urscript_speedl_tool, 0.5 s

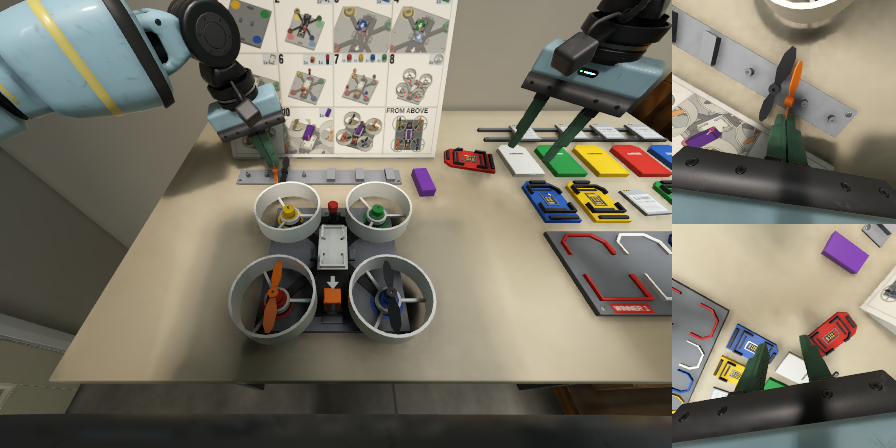R 303 217 323, -1 100 0, -71 -1 70, 40. L -127 296 396, 20 98 5, -95 21 -24, 0. Base. Head 0 52. Camera 317, 0 79 62, 100 0 0

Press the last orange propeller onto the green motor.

speedl(in_tool([0.000, 0.000, 0.000, 0.00, 0.00, 0.00]), a=5) # right
rq_move(163) # right
speedl(in_tool([0.006, 0.009, -0.046, 0.00, 0.00, 0.00]), a=5) # left
rq_move(255) # left
set_base([0.000, 0.000, 0.000])
set_head([0.00, 0.00])
